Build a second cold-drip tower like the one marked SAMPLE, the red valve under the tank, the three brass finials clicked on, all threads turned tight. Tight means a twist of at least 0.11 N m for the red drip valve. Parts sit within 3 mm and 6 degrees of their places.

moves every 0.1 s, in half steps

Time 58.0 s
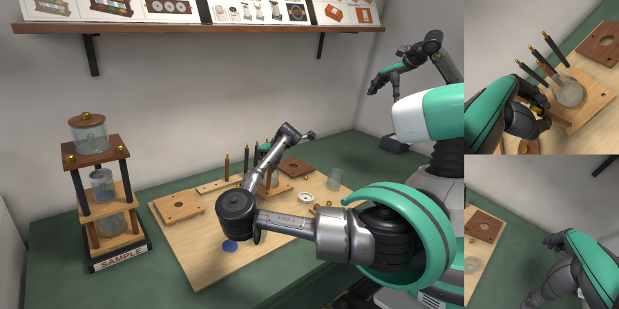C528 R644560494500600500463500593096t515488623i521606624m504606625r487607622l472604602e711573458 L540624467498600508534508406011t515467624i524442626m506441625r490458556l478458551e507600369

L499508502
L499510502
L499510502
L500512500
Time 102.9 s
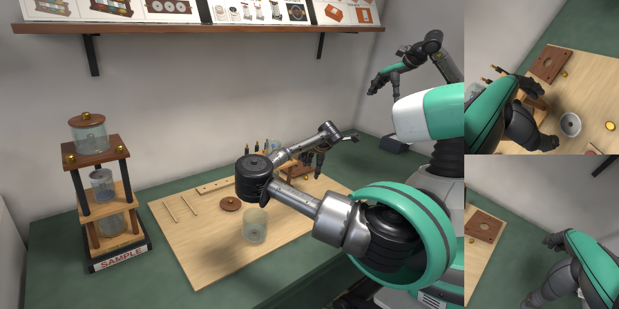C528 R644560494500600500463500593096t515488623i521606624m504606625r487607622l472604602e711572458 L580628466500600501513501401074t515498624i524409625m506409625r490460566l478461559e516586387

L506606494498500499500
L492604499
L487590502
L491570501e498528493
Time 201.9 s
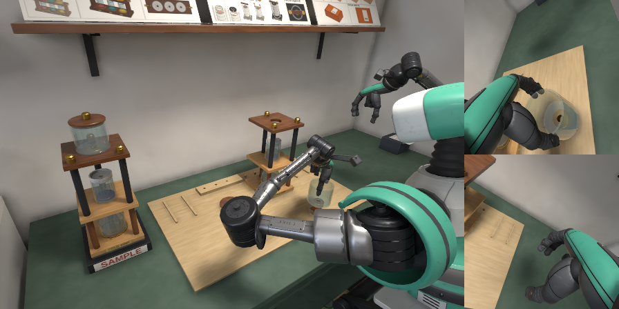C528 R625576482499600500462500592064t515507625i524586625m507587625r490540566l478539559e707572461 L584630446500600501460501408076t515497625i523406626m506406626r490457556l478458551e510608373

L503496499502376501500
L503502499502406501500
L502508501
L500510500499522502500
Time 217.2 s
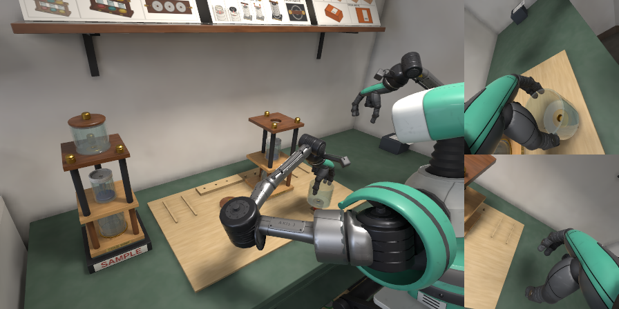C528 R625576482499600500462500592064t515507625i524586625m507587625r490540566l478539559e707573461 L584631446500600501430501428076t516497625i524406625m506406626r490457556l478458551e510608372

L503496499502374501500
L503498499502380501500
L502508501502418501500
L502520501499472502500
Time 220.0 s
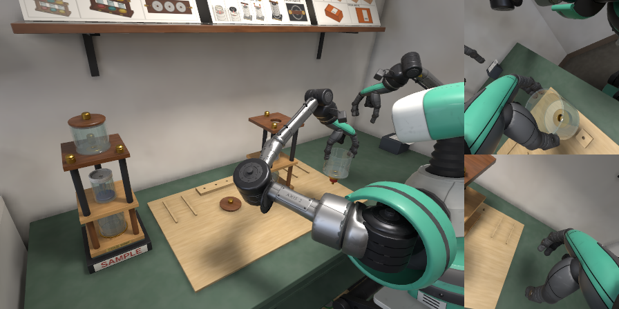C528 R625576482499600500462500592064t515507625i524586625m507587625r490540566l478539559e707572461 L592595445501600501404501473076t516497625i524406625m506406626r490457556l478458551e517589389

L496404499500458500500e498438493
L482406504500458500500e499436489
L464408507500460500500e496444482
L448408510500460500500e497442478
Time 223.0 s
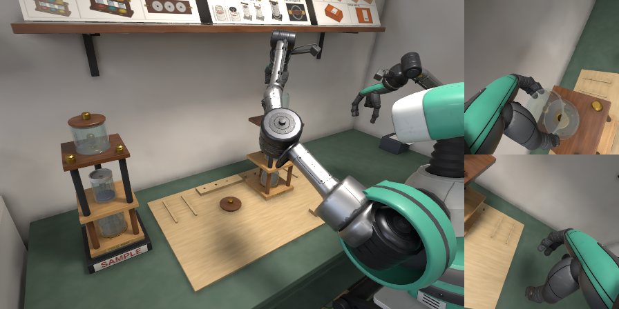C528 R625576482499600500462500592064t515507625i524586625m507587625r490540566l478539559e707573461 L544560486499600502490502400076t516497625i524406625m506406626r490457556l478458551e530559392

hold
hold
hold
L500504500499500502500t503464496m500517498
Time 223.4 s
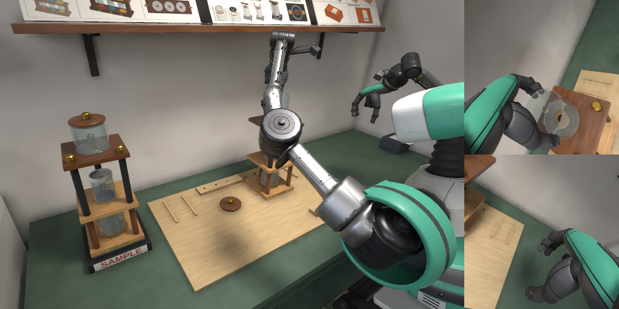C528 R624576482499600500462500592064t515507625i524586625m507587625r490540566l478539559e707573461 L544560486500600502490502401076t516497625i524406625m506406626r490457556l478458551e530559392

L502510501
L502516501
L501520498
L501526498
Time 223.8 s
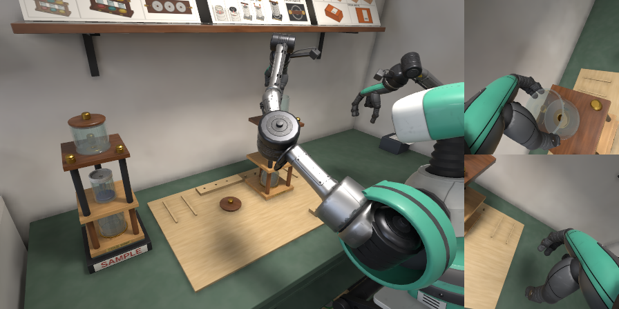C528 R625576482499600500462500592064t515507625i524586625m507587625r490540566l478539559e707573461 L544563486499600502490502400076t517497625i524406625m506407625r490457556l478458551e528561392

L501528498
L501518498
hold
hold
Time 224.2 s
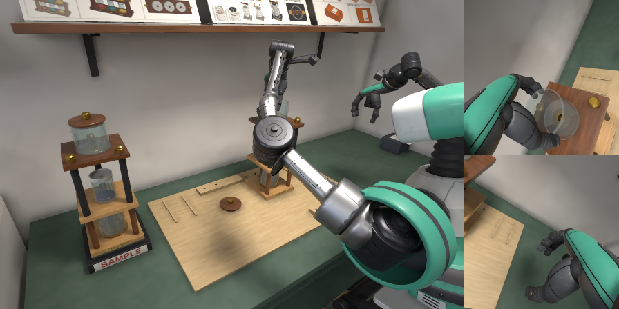C528 R624576482499600500462500592064t515507625i524586625m507587625r490540566l478539559e707573461 L544567486499600502490502400076t517497625i524406625m506407625r490457556l478458551e526563391

hold
L500500500t501473499i499513501m500513499
Lt500491501i500504501m500504500
L500500500500500500500t500501500i500499500m500499500
Lt500501500i500499500m500499500
Lt500501500i500498500m500498500
Lt500502500i500498500m500498500
Lt500506500i500495500m500494500r500501501l500501501
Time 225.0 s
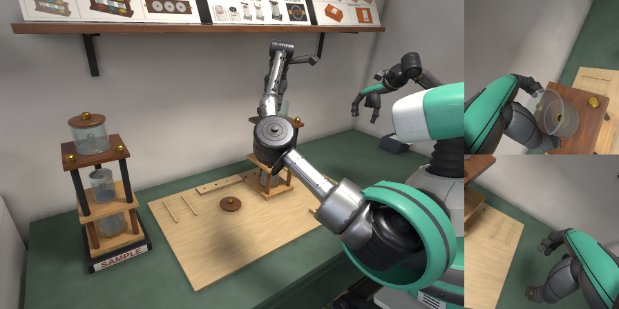C528 R625576482499600500462500592064t515507625i524586625m507587625r490540566l478539559e707573461 L544567486499600502490502400083t517501625i524403625m506403625r490457556l478458551e526563391

Lt499508499m500493500r500502504
Li500496500m500495500r500501504l501502505
Lr500501507l501501504
L501496498l501501506
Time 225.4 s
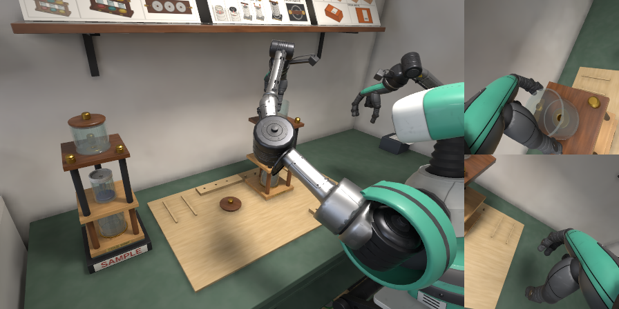C528 R625576482499600500462500592064t515507625i524586625m507587625r490540566l478539559e707573461 L544567486499600502490502400095t516508624i524397625m506398626r490459561l479460555e526563391

L501476498t499501500r500501505l500501504
L497456497t499495501i500502500m500502500l500501504
L480452491500498500500t499489501i500507500m500508500
L458466481500494500500t500487500i500511500m500511500
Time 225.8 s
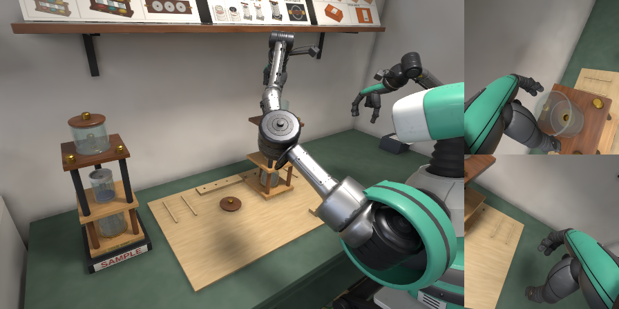C528 R625576482499600500462500592064t515507625i524586625m507587625r490540566l478539559e707573461 L542560485499600502491502400084t515501625i524403626m506402626r490460566l478461559e529560392

L429486467503490499500t500490500i500511500m500511500
L409504458503488499500t500491500i500511500m500512500e449512453
L404532452503486499500t500489500i500511500m500512500
L417556452503486499500t500488500i500511500m500512500
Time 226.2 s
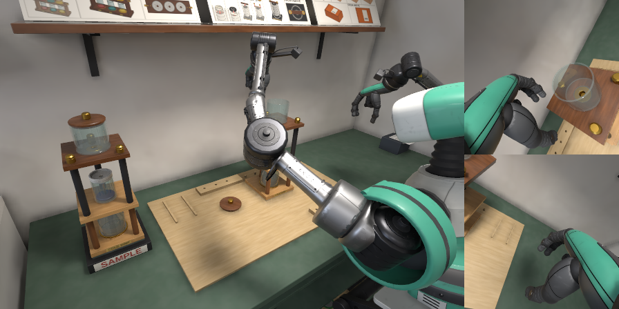C528 R624576482499600500462500592064t515507625i524586625m507587625r490540566l478539559e707572461 L525563477500600504500504400056t515488625i524417626m506417626r490460566l478461560e520562384

L437580457503488499500t500491500i500511500m500512500
L449590463503490499500t500491500i500511500m500511500
L465600467500492500500t500498500i500506500m500505500e453556439
L472604469500492500500t500497500i500504500m500503500e461554440
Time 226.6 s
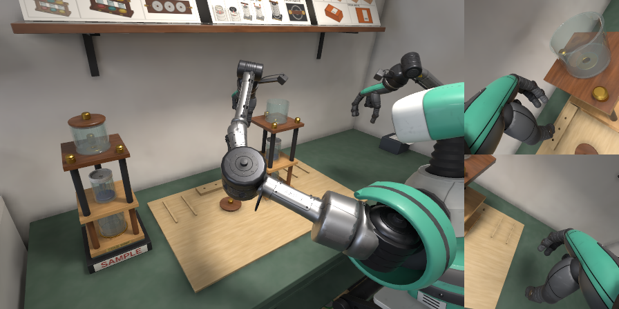C528 R625576482499600500462500592064t515507625i524586625m507587625r490540566l478539559e707573461 L515581470499600505507505400037t515480625i524428626m506428626r490460566l478461560e509574371

L480608472501494498500t500499499i500503499m500502499e468554440
L484608473503494499500t500492499i499505499m500505499r500500499l500500499e474552447
L484610473500494500500t500499500i500501500m500501500r500500501l501500500e479546444
L484608473500494500500t500494499i499502500m500502500r500500499l500500499
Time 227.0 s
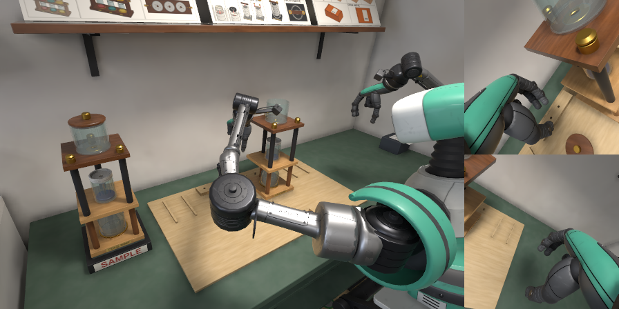C528 R625576482499600500462500592064t515507625i524586625m507587625r490540566l478539559e707573461 L512603464499600506511506401030t515476624i524431625m506431625r490460566l479461559e503584360

L482606473t500501500i500498500m500498500r500500501l500500501
L481608470501496498500t500501500
L477606469
L472604469
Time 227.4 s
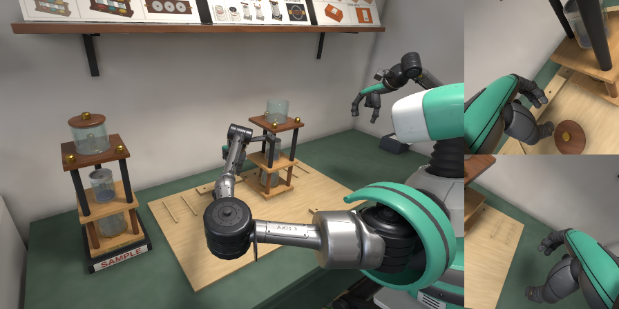C528 R625576482499600500462500592064t515507625i524586625m507587625r490540566l478539559e707573461 L507624459500600507514507401032t515476624i523430625m506430625r490460566l478461560e501592350

L472604471e499524455
L476604473500502500500
L483590481
L491572490
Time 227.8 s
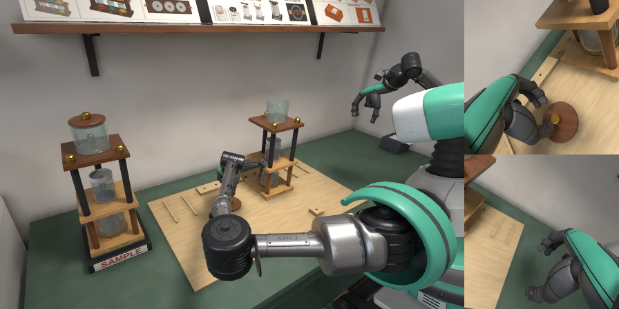C528 R625576482499600500462500592064t515507625i524586625m507587625r490540566l478539559e707573461 L503644454500600507513507401032t515477624i523430625m506430625r490460566l478461560e501597343

L497540497
hold
L500500500
hold
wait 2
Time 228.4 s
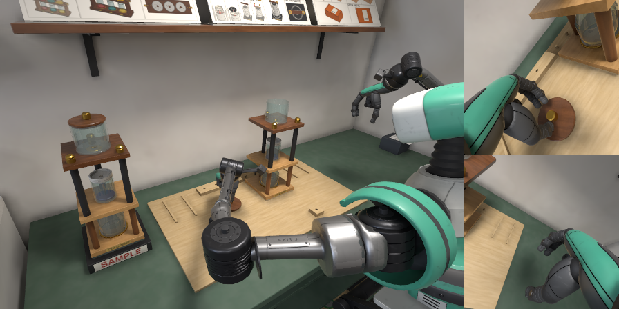C528 R625576482499600500462500592064t515507625i524586625m507587625r490540566l478539559e707573461 L503647454500600507513507401032t515477624i523430625m506430625r490460566l478461560e501599342

L500510500
L500522500
L498530499
L498528499
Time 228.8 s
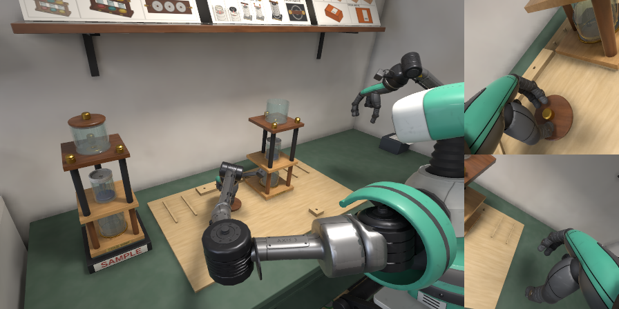C528 R625576482499600500462500592064t515507625i524586625m507587625r490540566l478539559e707573461 L502652454500600507513507401032t515477624i523430625m506430625r490460566l478461560e501600342

L500518500
hold
hold
Lt500498500i500502500m500502500
Lt500492500i500507500m500508500
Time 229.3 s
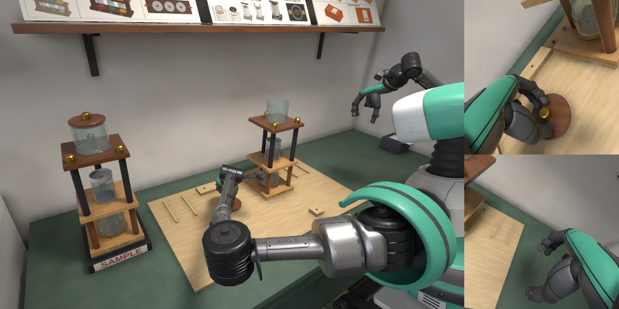C528 R625576482499600500462500592064t515507625i524586625m507587625r490540566l478539559e707573461 L503653454500600507513507401030t515476624i524431625m506431625r490460566l478461560e502601342

Lt500488500i500511500m500511500
Lt500497500i500501500m500501500l501500499
Lt501487496i499506498m500505498r500500498l501500498
Lt503477490i498510496m500509495r500500497l501500497
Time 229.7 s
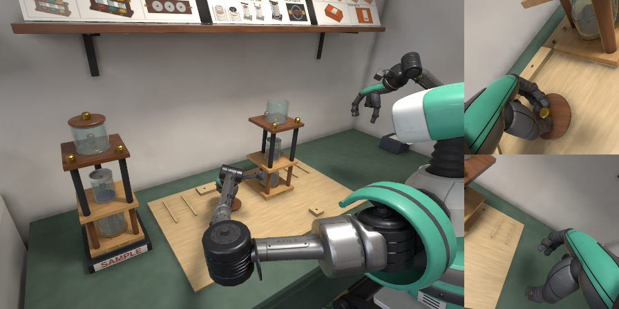C528 R625576482499600500462500592064t515507625i524586625m507587625r490540566l478539559e707573461 L503653454500600507513507401014t515466623i523437625m506437624r490460565l479461559e502601342

L501494498t504467485i498517494m499517493
L504470499t504471487i498517494r500500497l501500497
L508440501r500500497
L516410501i497517494m500513494l500500497
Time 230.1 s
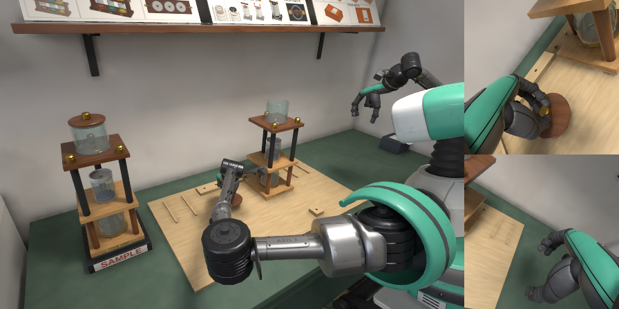C528 R624576482500600500462500592064t515507625i524586625m507587625r490540566l478539559e707573461 L503648454500600507513507401010t516464623i525438625m505440624r491460562l480461556e501599342

L523392501t503473487r500500497e496466505
L526384505l500500498e497462509
L525384507t502474488i496516494m501512494r500500497l500499498
L524384510t502476489
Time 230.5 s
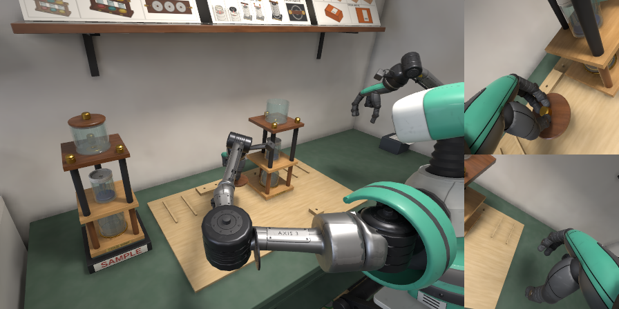C528 R625576482499600500462500592064t515507625i524586625m507587625r490540566l478539559e707572461 L509624455500600507513507401010t516463623i524438625m505439624r491460559l479460553e501593344

L521386512t502477490i497515495m501512495r499499498
L520384515l500499499
L519384517t502478491m500511495
L519382519t501479491i496514494r500499499l500499499e510450546
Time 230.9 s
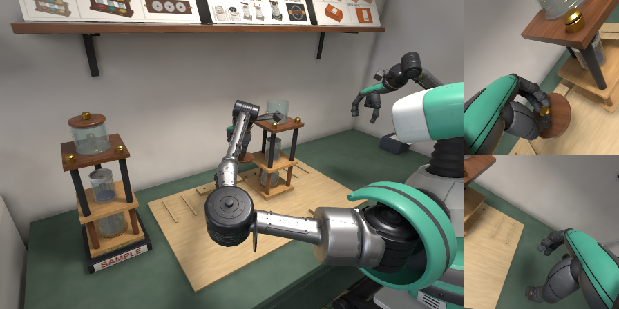C528 R625576482500600500462500592064t515507625i524586625m507587625r490540566l478539559e707573461 L512601458500600507513507401010t516464623i525438625m506439625r490459557l478459552e501587352

L516384520t501480492i496513495m499511495l500499499
L516384522t501481492m499510495r500499499
L517386523m500510495r500498499
L519386525t502480492
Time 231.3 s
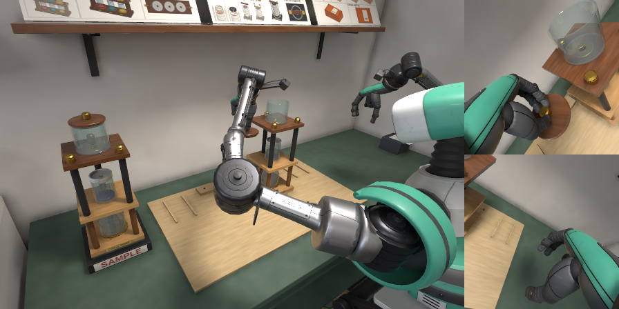C528 R625576482500600500462500592064t515507625i524586625m507587625r490540566l478539559e707573461 L515581462500600507513506401011t515464623i524438625m505439624r490458556l478458551e505576362

L524388529t502478491i497514495m500510495
L533394534
L543400540e556434559
L559416550e565434558
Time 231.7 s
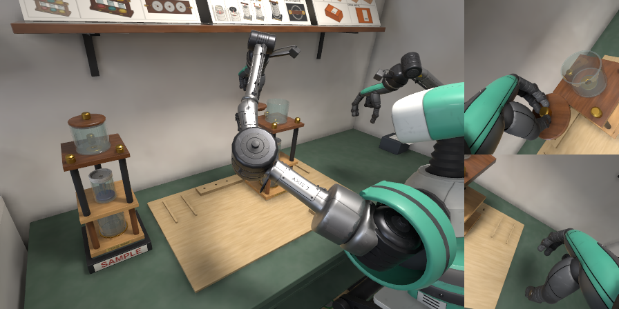C528 R624576482500600500462500592064t515507625i524586625m507587625r490540566l478539559e707573461 L523557470501600506512506401010t516464623i523438625m505440624r490457556l478458551e514564375

L572434556t502477490i498515494m501511495
L584464563
L588490564
L575516553
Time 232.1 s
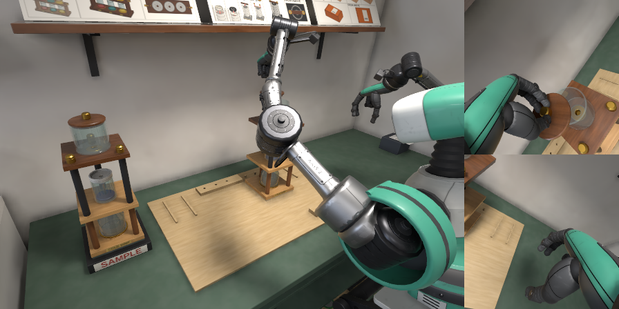C528 R625576482499600500462500592064t515507625i524586625m507587625r490540566l478539559e707573461 L539551482500600506512506401010t516464623i525439625m506439624r490457556l478458551e528555388

L553526537
L525522519
L511508506502500501500
L501500498
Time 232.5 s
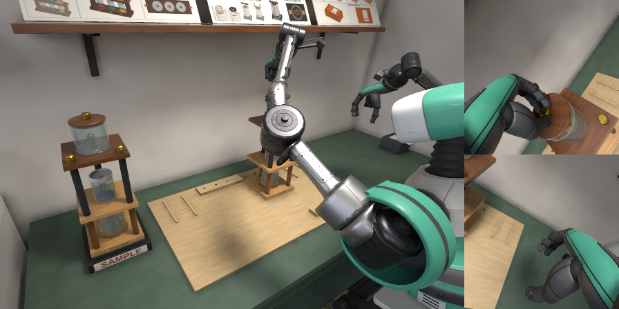C528 R624576482500600500462500592064t515507625i524586625m507587625r490540566l478539559e707573461 L544555486500600507513507401010t516464623i525439625m506439624r490457556l478458551e531556391

hold
hold
L500502500503500499500
L501504498504500499500t502478491
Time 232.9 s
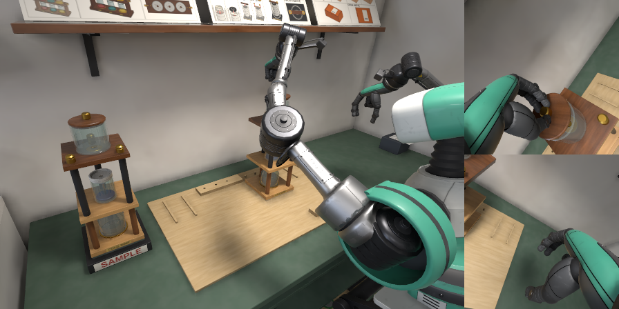C528 R625576482499600500462500592064t515507625i524586625m507587625r490540566l478539559e707573461 L544555486500600508513508401010t516464623i525439625m506439624r490457556l478458551e530557391

L499504496504500499500
L499502496504500499500
L501506496504500501500
L501510498
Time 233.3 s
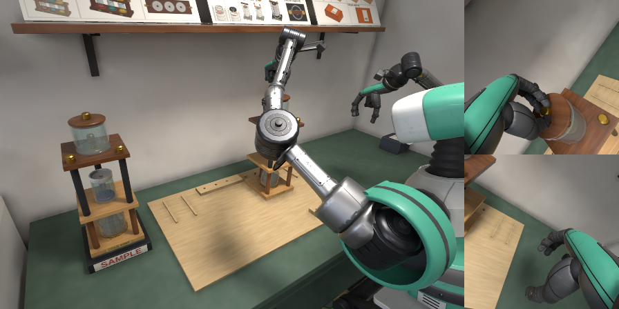C528 R625576482499600500462500592064t515507625i524586625m507587625r490540566l478539559e707573461 L544556486499599511513511401010t516464623i525439625m506439624r490457556l478458551e527558389

L501516498
L500518500501500498500
L500514500
hold
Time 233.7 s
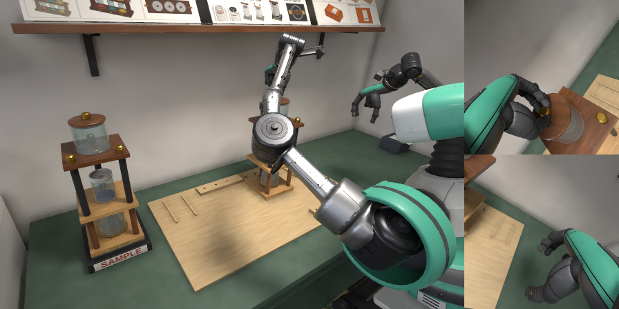C528 R625576482499600500462500592064t515507625i524586625m507587625r490540566l478539559e707573461 L544559486500599511513511401010t516464623i525439625m506439624r490457556l478458551e525560389

hold
Lt501483494i497511496m500508496
Lt500494498i499504499m500503499
Lt500501500i500499500m500499500
Lt500501500i500499500m500499500
Lt500502500i500498500m500498500
Lt500502500i500498500m500498500
Lt500506500i500495500m500495500r500501501l500501501
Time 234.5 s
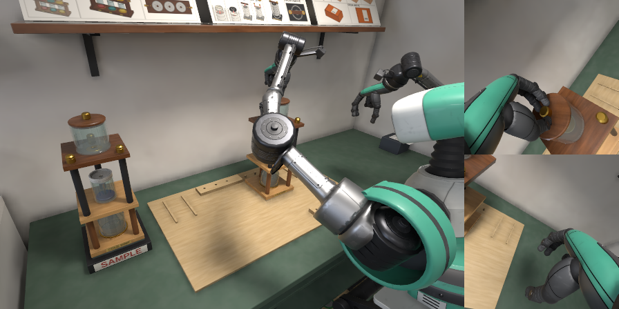C528 R625576482499600500462500592064t515507625i524586625m507587625r490540566l478539559e707573461 L544559486500599511513511401016t515467623i525436625m506437625r490457556l478458551e525561389

Lt500507500i499495500m500494500r500501502
Lt500506501i499497500m500496500r500502506l501502505
Lr500501504l501501504
L501496498m500500501r500502504l501502504
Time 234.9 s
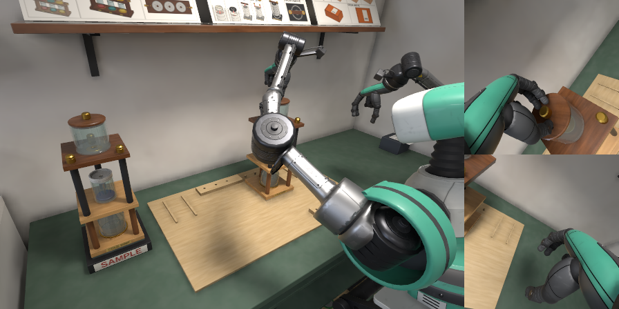C528 R625576482499600500462500592064t515507625i524586625m507587625r490540566l478539559e707573461 L544559486500599511513511401028t515474624i524431625m506432625r490459561l479460555e525561389

L501478498r500502503l500500504
L502460494t500504500i500497500m500497500r500501503l500500504e517472500
L513452469t500509500i500491500m500491500
L525458441t500514500i500486500m500486500r500500502
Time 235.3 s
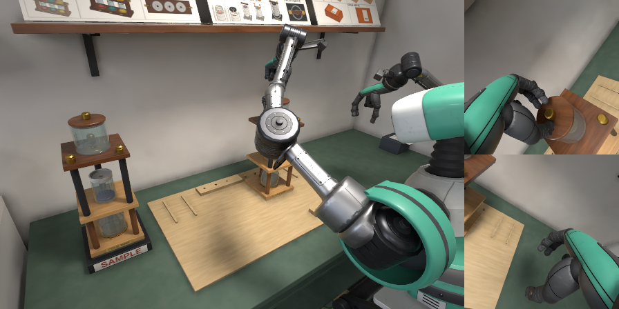C528 R625576482499600500462500592064t515507625i524586625m507587625r490540566l478539559e707573461 L545554484500599511513511401034t515478624i524428625m506428625r490460564l478461559e527557388

L532472418t500513500i500487500m500487500r500500502
L533484410
L531498405r500499501
L528506406e461504446
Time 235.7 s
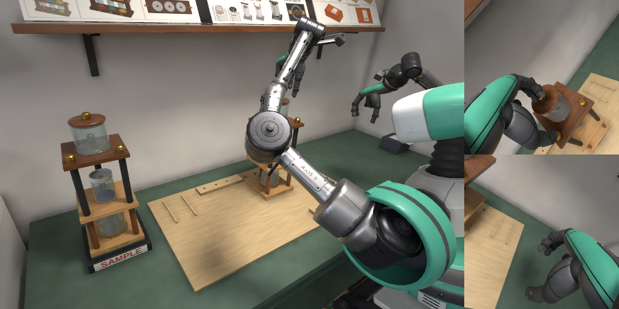C528 R625576482499600500462500592064t515507625i524586625m507587625r490540566l478539559e707573461 L551550467500599512513512402060t515490624i524416625m506416625r490460566l479461560e520557379

L524508419
L517504438
L510502465
hold
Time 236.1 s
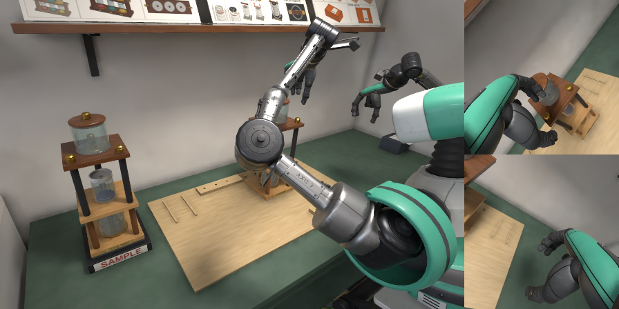C528 R625576482499600500462500592064t515507625i524586625m507587625r490540566l478539559e707573461 L555551454500599512513512402060t515490624i524415625m506416625r490460566l479461560e515557372

hold
hold
hold
hold
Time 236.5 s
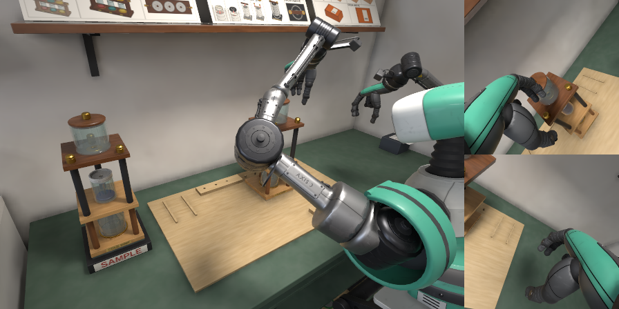C528 R625576482499600500462500592064t515507625i524586625m507587625r490540566l478539559e707573461 L555551454500599511513511401060t515490624i524415625m506416625r490460566l479461560e515557372

hold
hold
hold
hold
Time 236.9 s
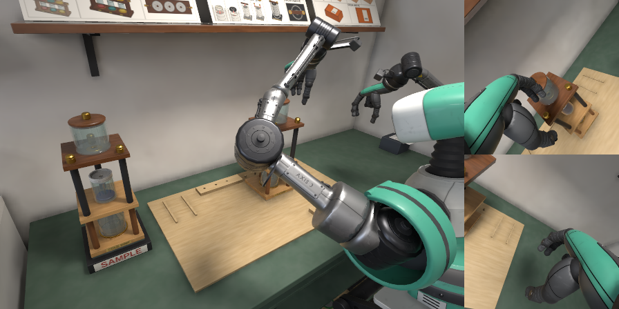C528 R625576482499600500462500592064t515507625i524586625m507587625r490540566l478539559e707573461 L555551454500599511513511401060t515490624i524415625m506416625r490460566l479461560e515557372

hold
hold
hold
hold
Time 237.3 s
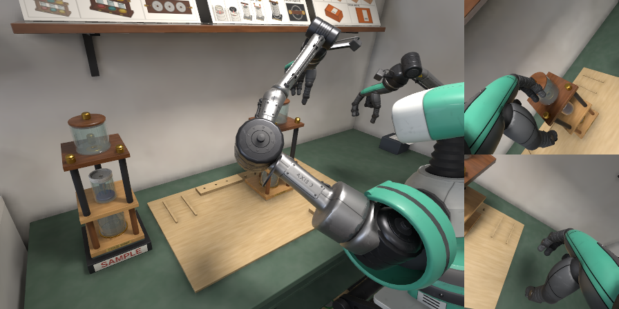C528 R625576482499600500462500592064t515507625i524586625m507587625r490540566l478539559e707573461 L555551454500599511513511401060t515490624i524415625m506416625r490460566l479461560e515557372

done
